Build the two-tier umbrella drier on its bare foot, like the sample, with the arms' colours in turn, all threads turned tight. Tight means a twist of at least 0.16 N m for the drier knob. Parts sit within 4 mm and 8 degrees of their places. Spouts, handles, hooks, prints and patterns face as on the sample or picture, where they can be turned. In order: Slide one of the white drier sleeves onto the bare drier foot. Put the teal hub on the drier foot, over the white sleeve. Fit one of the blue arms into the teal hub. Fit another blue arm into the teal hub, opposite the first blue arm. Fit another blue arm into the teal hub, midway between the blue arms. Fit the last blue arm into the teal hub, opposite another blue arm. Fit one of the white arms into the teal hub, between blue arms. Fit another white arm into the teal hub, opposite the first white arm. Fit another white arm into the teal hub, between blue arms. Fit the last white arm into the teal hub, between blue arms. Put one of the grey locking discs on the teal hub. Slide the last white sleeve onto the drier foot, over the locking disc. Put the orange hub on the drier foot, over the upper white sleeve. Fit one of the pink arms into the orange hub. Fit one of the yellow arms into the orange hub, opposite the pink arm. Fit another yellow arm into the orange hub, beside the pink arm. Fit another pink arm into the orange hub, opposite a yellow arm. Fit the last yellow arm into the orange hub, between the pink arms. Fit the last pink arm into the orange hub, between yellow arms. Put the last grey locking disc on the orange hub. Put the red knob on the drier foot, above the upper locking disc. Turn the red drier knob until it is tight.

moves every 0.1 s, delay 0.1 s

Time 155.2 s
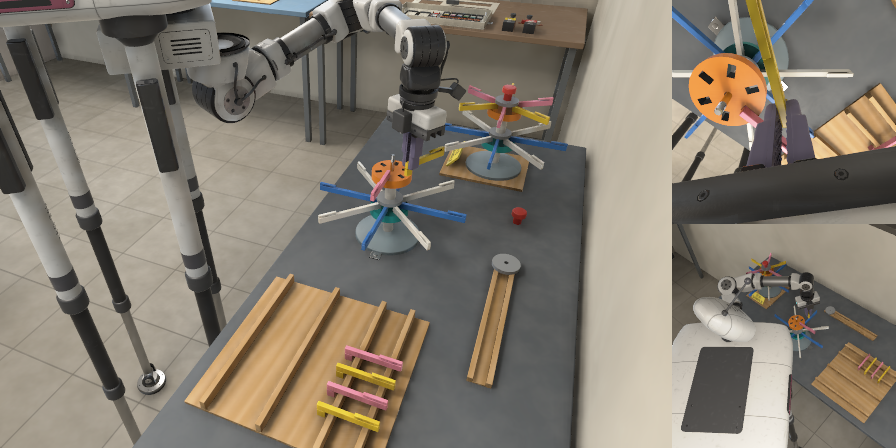C538 R537627463499600497561498421007e511577549

R497489546500473501500
R489502537500474500500
R485516526500476500500
R486524515500481500500
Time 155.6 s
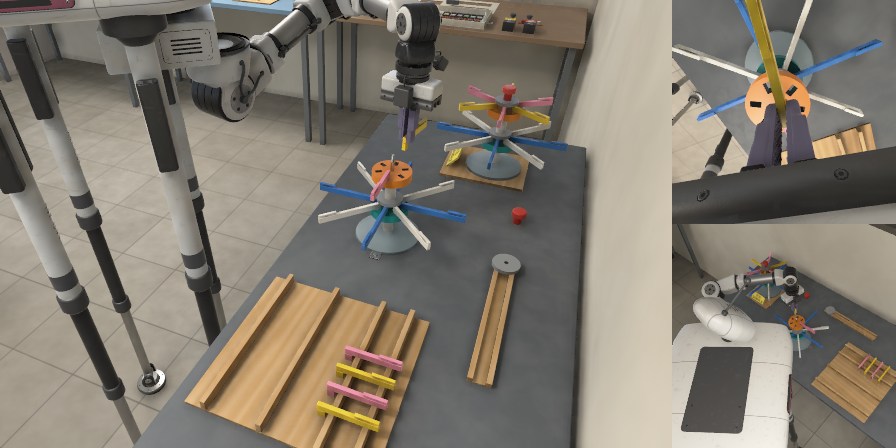C538 R535625480500600497585498448007e497574562

R492524507500489501500
R497517502
R500509499500499500500
hold
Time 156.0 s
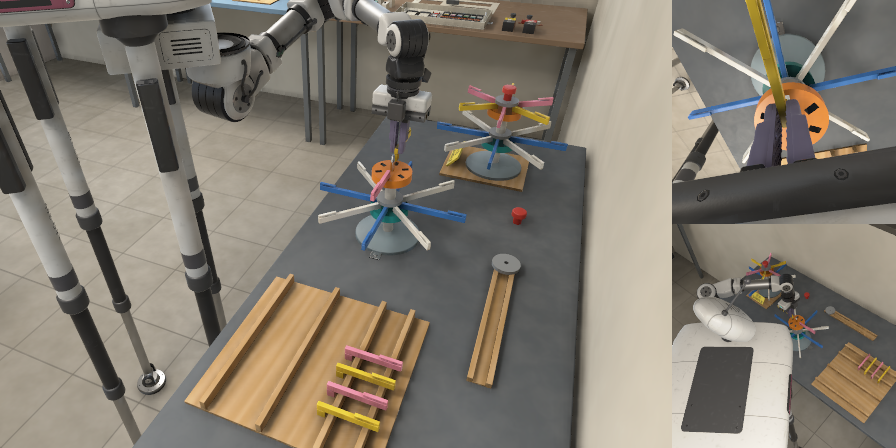C538 R533633483499600496592499460007e493575567

R500500500
hold
hold
R501501500500501500500
R501504499
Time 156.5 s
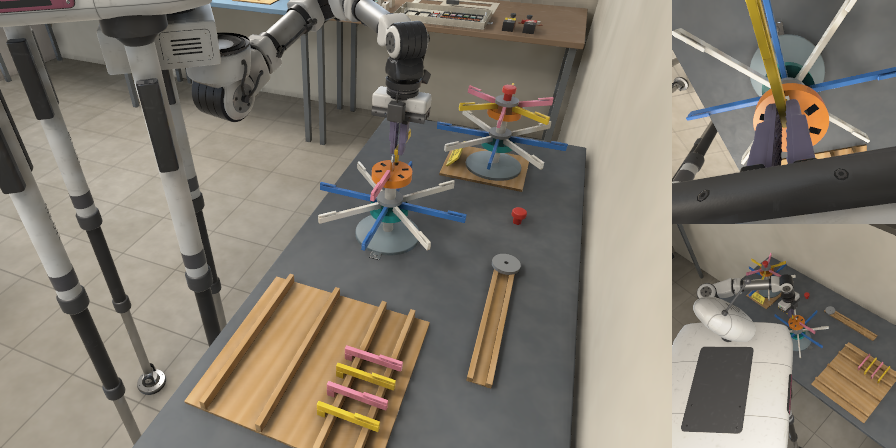C538 R533633483500600496592499461007e493575567

R501506499500501500500
R500508500
R500508500
R500508500
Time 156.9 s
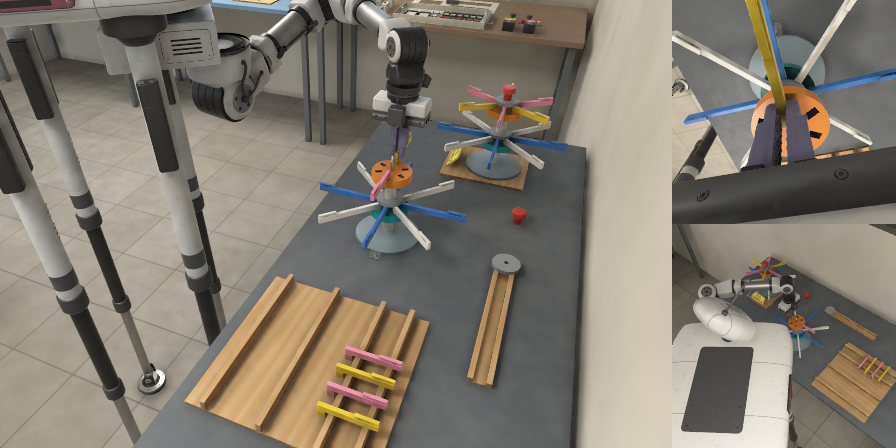C538 R533636483500600496591499460007e494576567

hold
hold
hold
R500494500
R500486500
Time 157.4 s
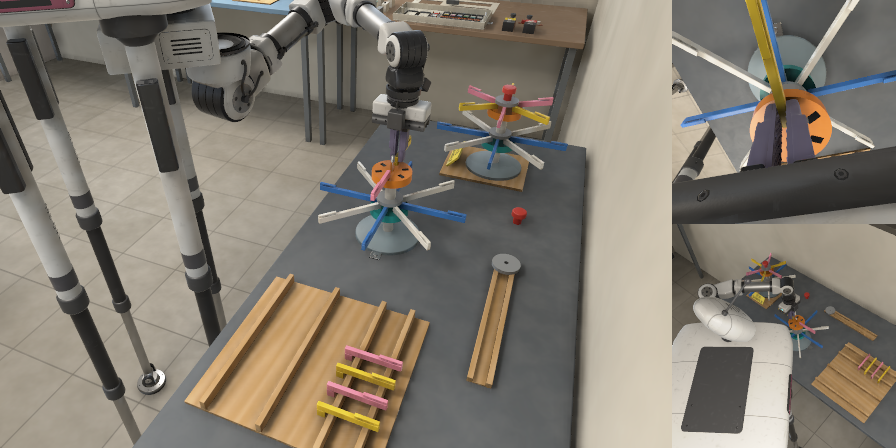C538 R533638483500600496591499460007e494577567

R500474500e500498499
R500467500e504506499
R500470500e504506499
R500480500e502500498
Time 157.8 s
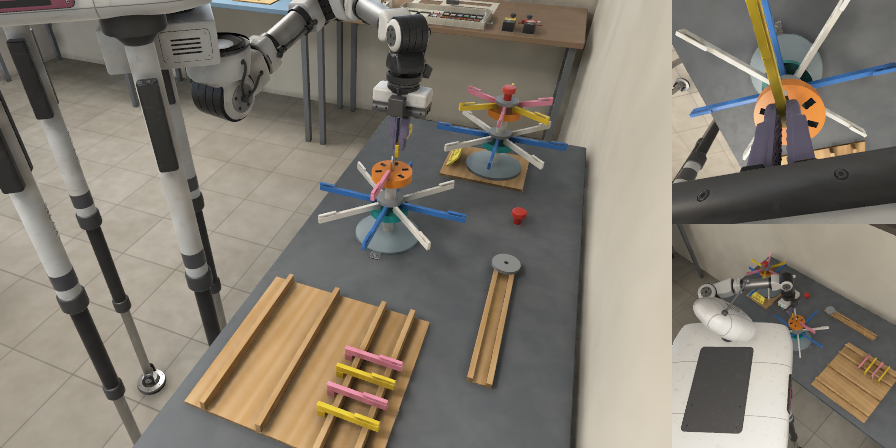C538 R533629483500600496591499460007e494576567

R500494500
R500506500
R500518500
R500523500
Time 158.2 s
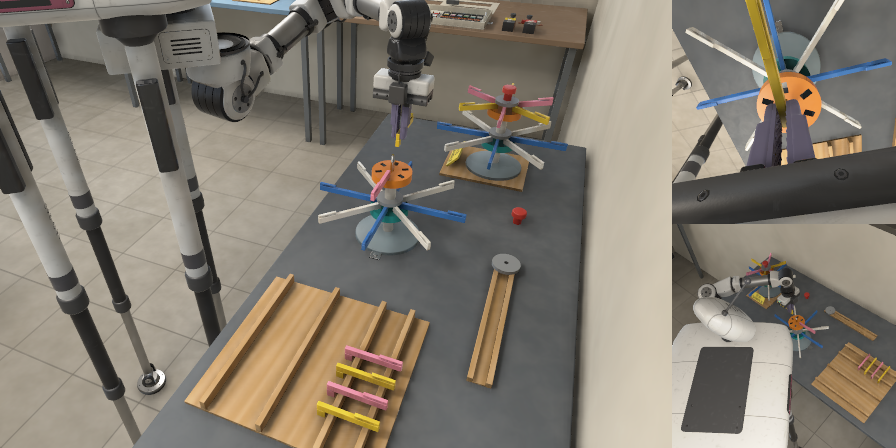C538 R533625483500600496591499460007e495577566

R500521500
R500515500
R500508500
R500503500
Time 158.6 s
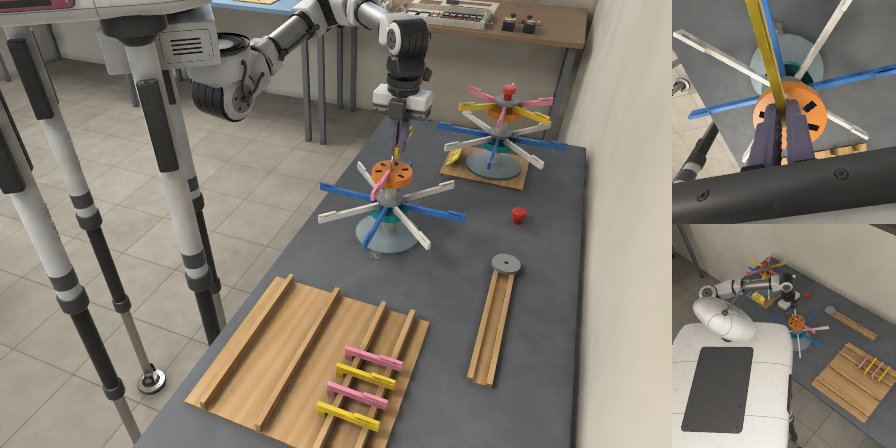C538 R533633483500600496591499460007e495580567

hold
hold
R500502500501500500500
R500504500
R500506500
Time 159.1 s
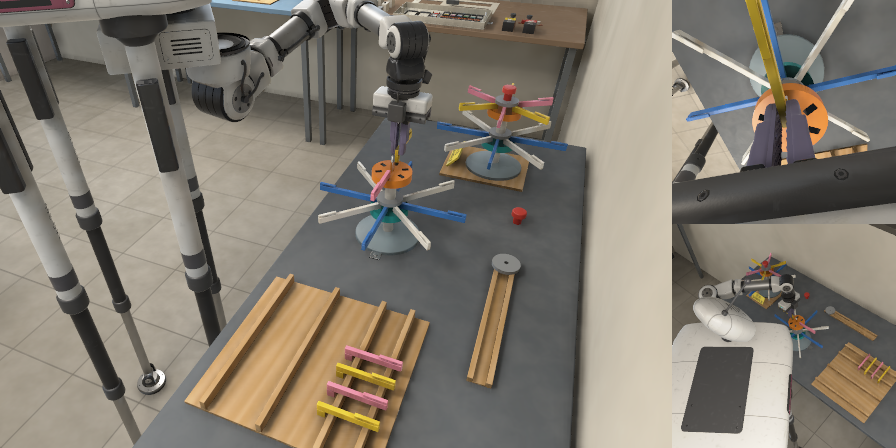C538 R533634483500600497591499460007e496580567

R500508500
R500508500
R499507500
R500505500499500500500
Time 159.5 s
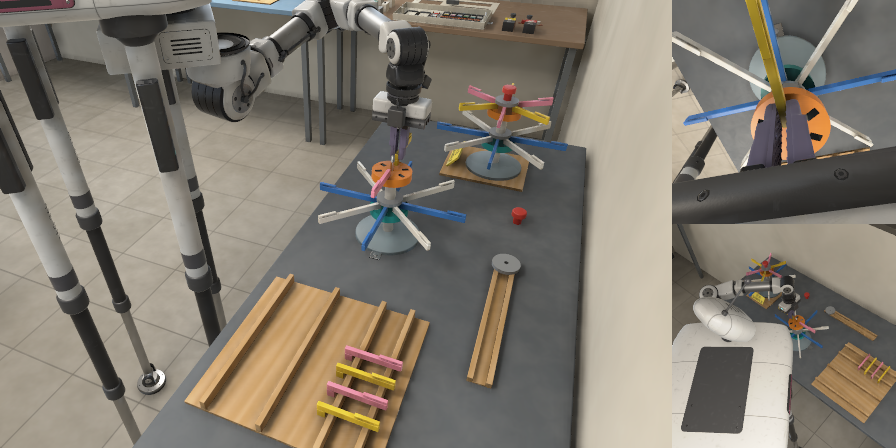C538 R533636483500600497591499460007e496581567

hold
hold
hold
R500493500501500500500
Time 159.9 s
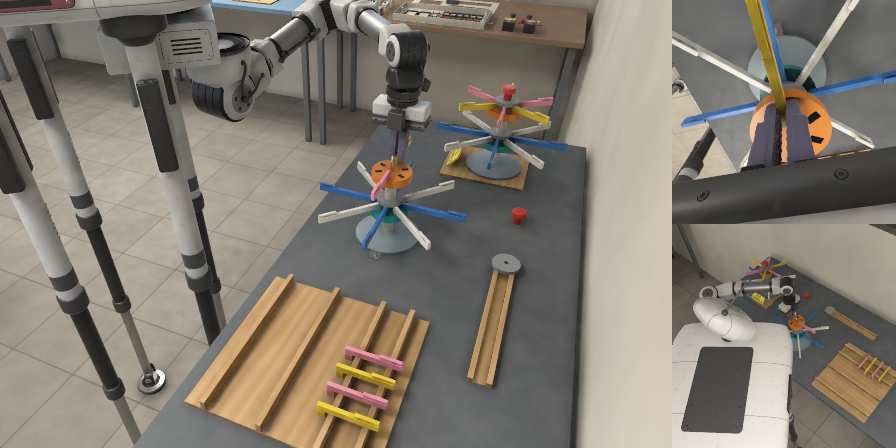C538 R533638483500600496591499460007e496582568

R500486500
R500474500501500499500
R500467500e498488496
R500469500501500500500
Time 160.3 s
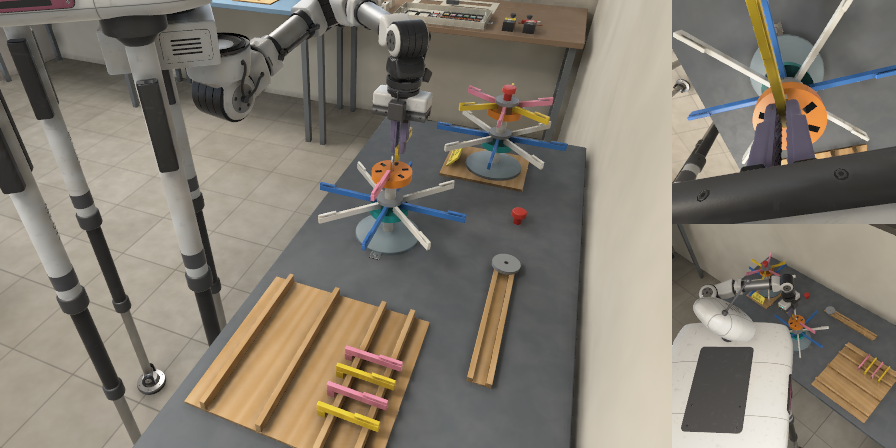C538 R533631483500600497591499460007e495579567

R500479500
R500494500
R500506500
R500518500
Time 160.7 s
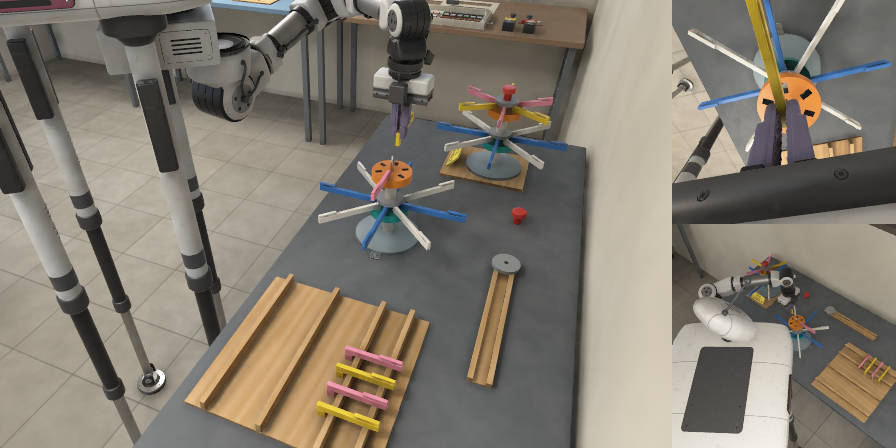C538 R533624483500600498591499460007e495575566

R500524500
R500522500
R500515500
R500507500
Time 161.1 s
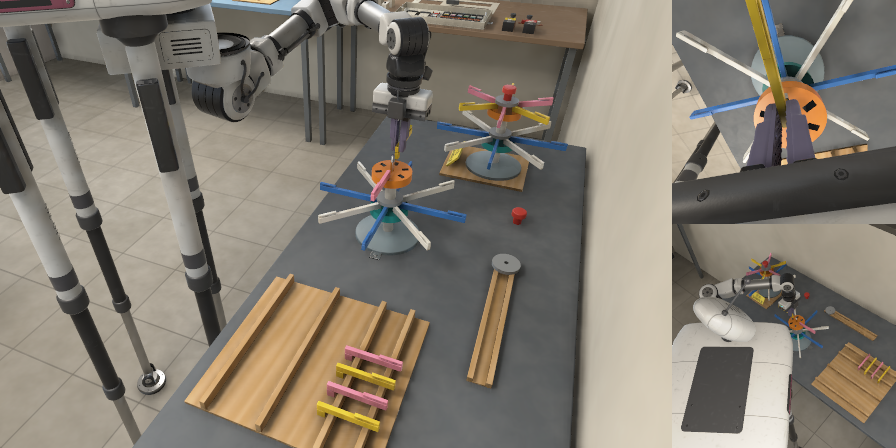C538 R533632483500600498591499460007e496579566

hold
hold
hold
R500502500498500501500
R500505501497500501500
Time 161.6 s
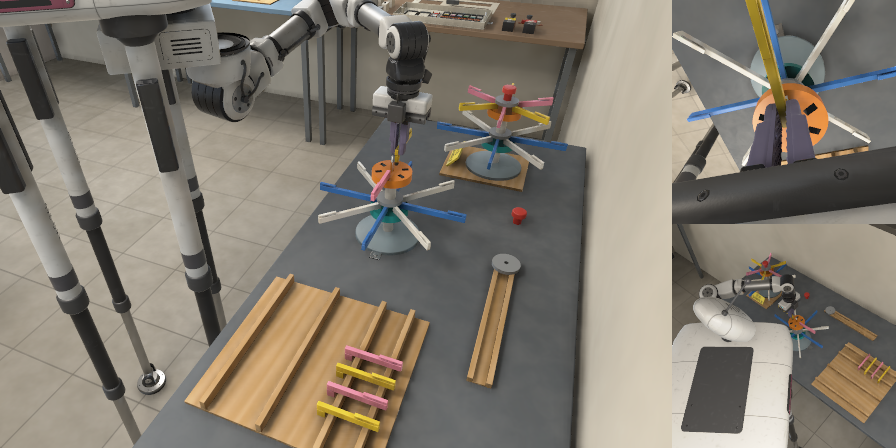C538 R533633483500600498591499460007e496579567

R501507501
R500508500
R500508499
R499507499501500499500
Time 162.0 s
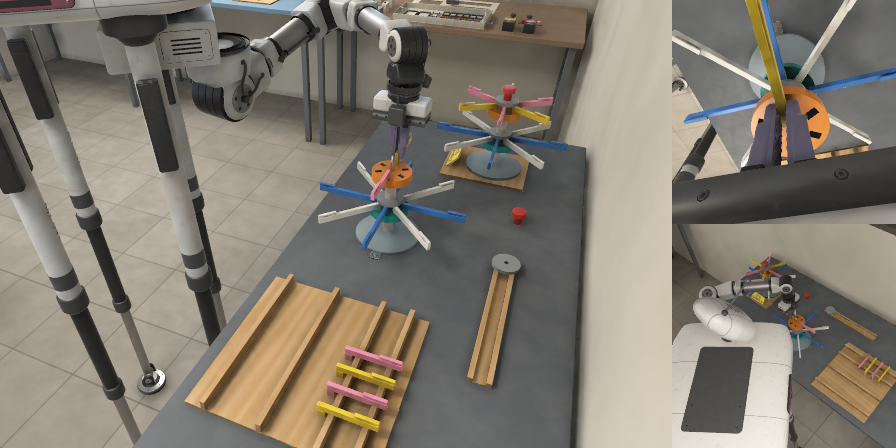C538 R533636483499600495591499460007e495582568

R500505500
R500503500501500500500
hold
hold
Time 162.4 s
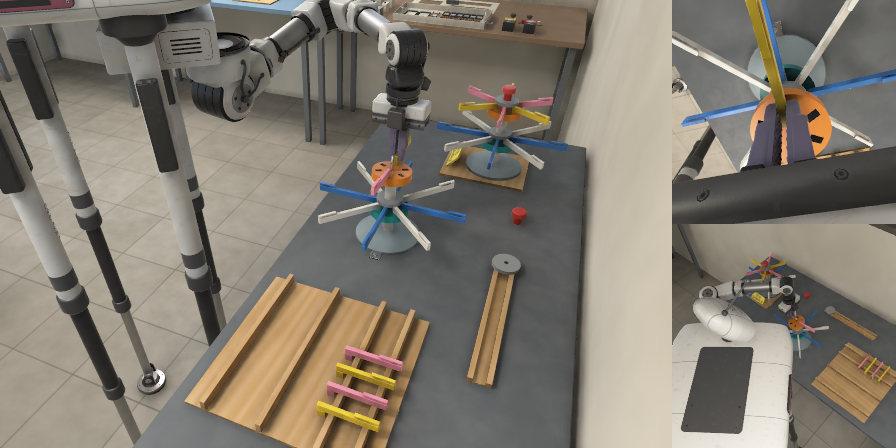C538 R533637483500600496592499460007e496582568

R500505501499500500500
R500508501498500501500
R500510501498500502500
R500510501498500502500
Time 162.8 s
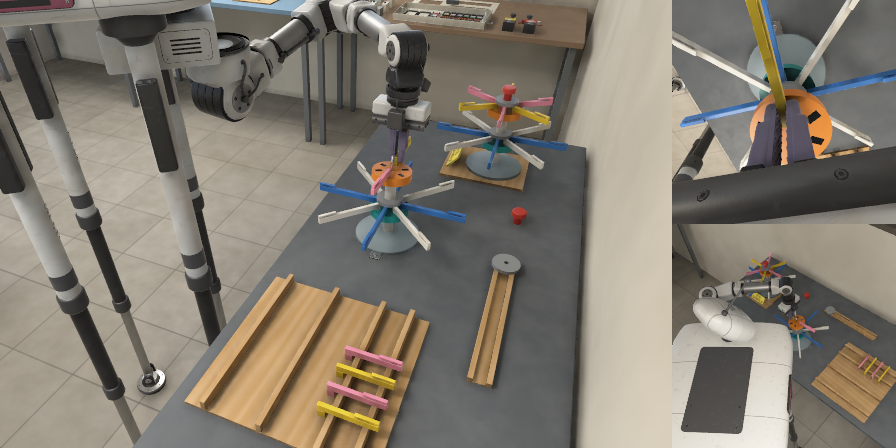C538 R533638483499600494591499460007e495583568

R500509501
R500508501
hold
hold
R500502501
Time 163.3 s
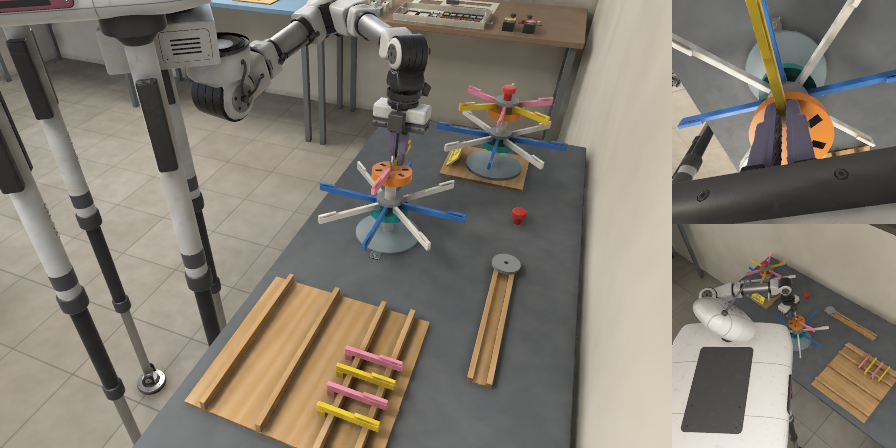C538 R533640483498600492591499460007e495585569

R500499501501500500500
R500498501504500498500
R500497500507500497513
R500498500506500497500
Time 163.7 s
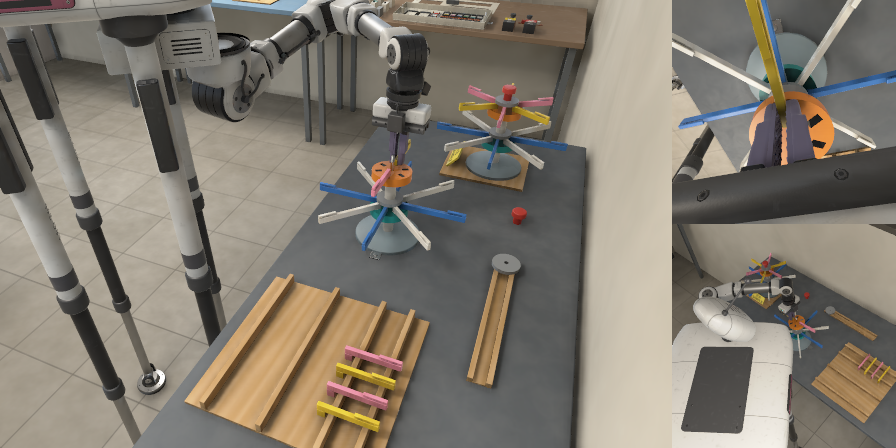C538 R533639483499600495591499460007e496584569

hold
hold
hold
hold
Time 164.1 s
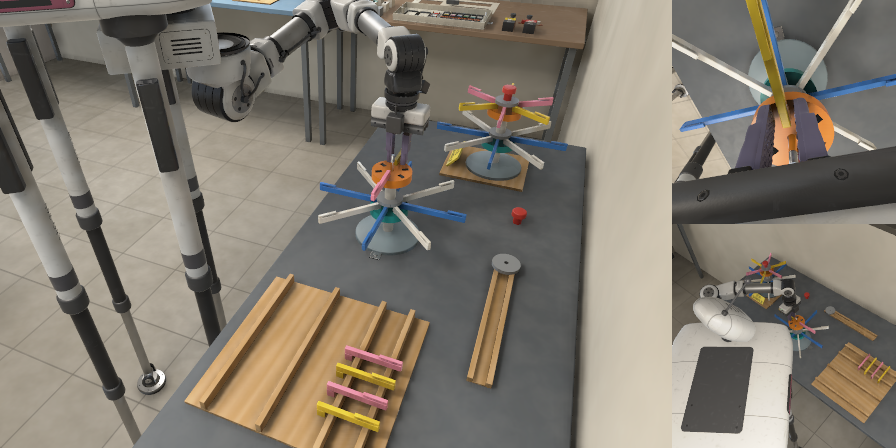C538 R533639483501600499591499460020e497581567

R500498500
R500492500e501501499
R500483499500501500500
R498472491500508500500
R496465481500516500500
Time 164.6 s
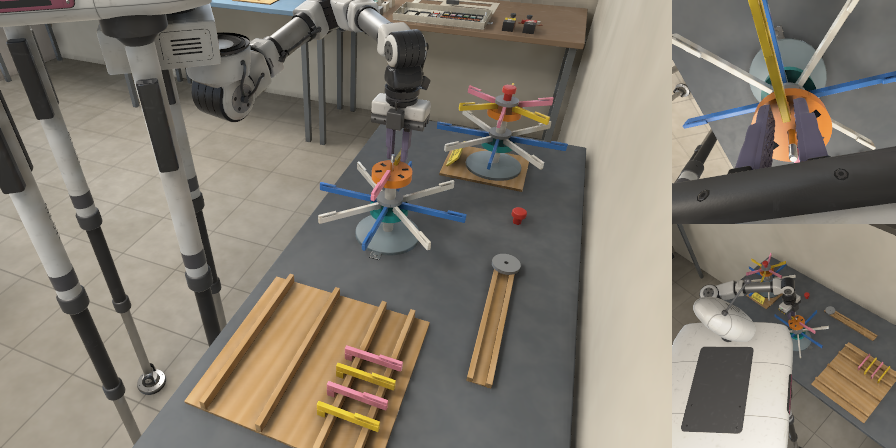C538 R533636483501600499591499459020e497580567

R491467466500526500500
R487475455501532500508
R482487447501534500500
R480497445500532500500e534502456
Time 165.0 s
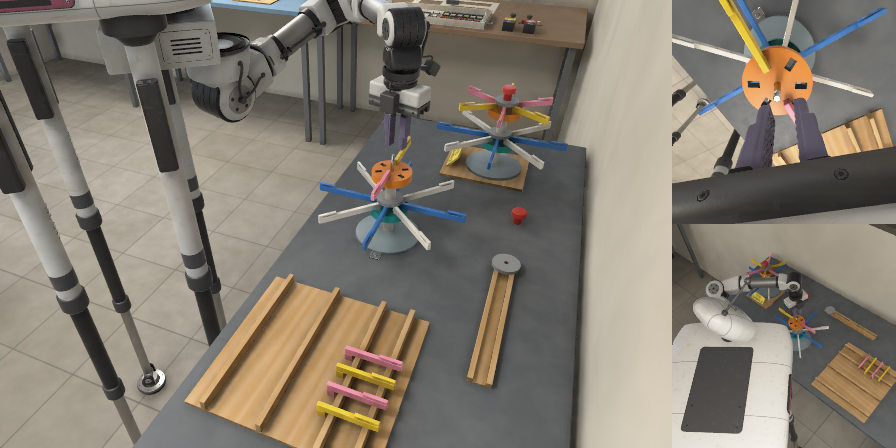C538 R529623471501600499574499433020e503575558

R478507446500529501500
R478513447500525501500
R479518448500521500500
R480522448499518500500
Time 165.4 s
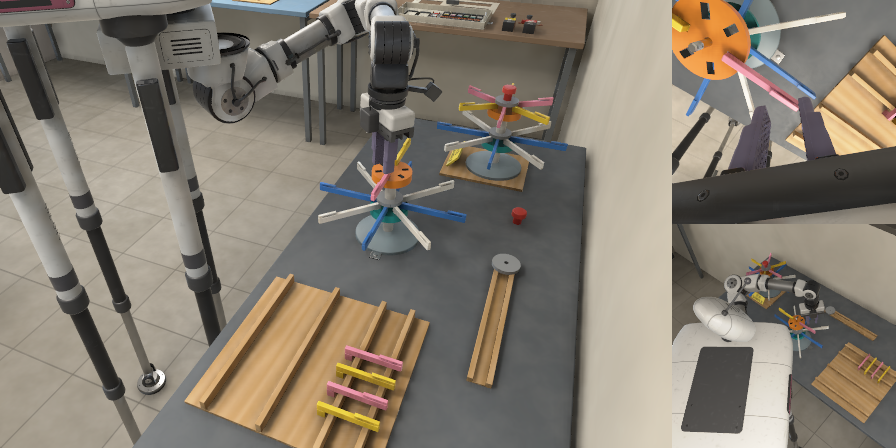C538 R521625449500600500541500409028e516576539

R482525449499516500500
R483527449499515500500
R484528450499514500500e515515448
R485529451499513500500e512517448
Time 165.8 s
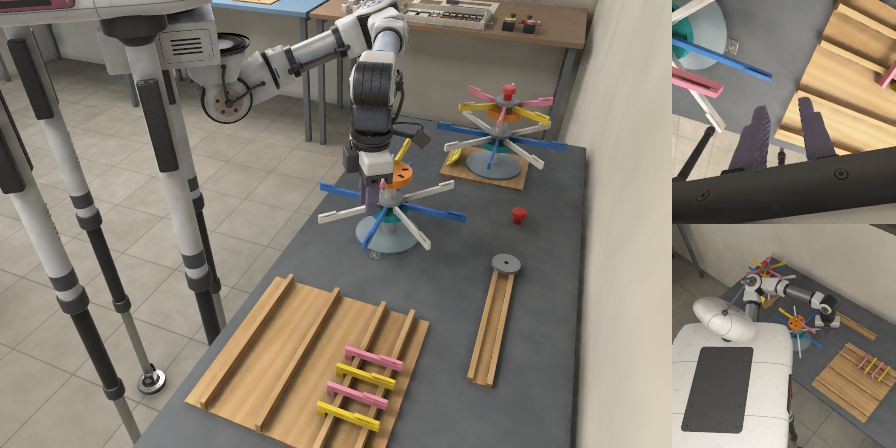C538 R513634428500600500518500402028e524579518

R486530451500513500500e509518448
R487531451500513500500
R489532450499513500500
R491532451499513499500
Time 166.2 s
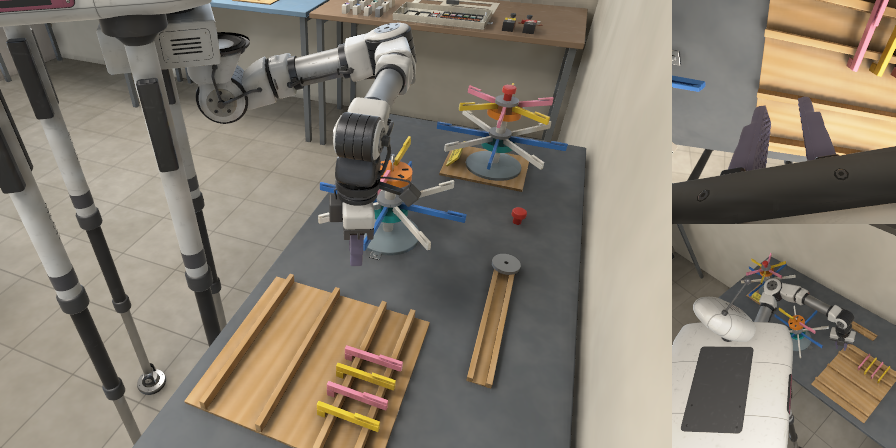C538 R507646408500600500500500400028e527586497

R492532451499513499500
R492532451499514500500
R493532452499515500500
R495530457500516500500
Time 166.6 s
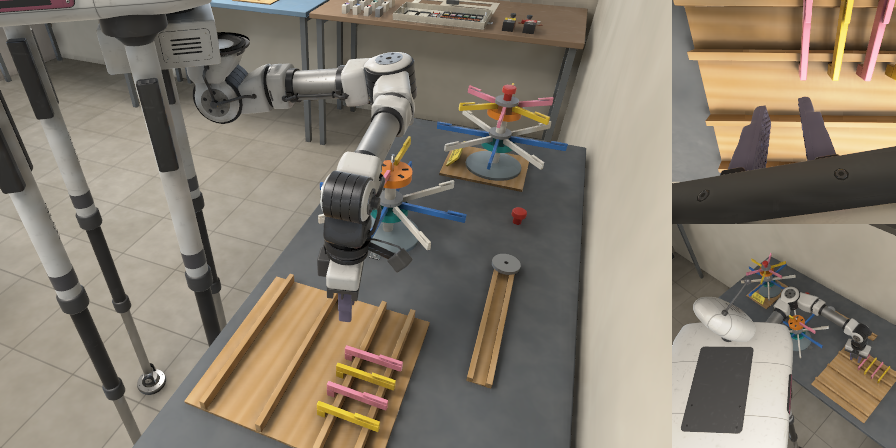C538 R503659389500600499481499402028e526593476

R497528470500514500500
R499526483499510500500
R501523494
R501519499499502500500
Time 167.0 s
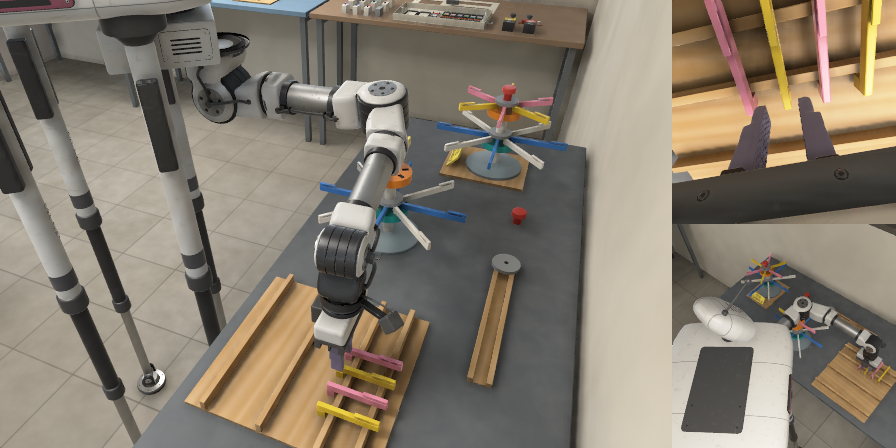C538 R501670375500600500463500407028e521601463

R501512500
hold
hold
hold
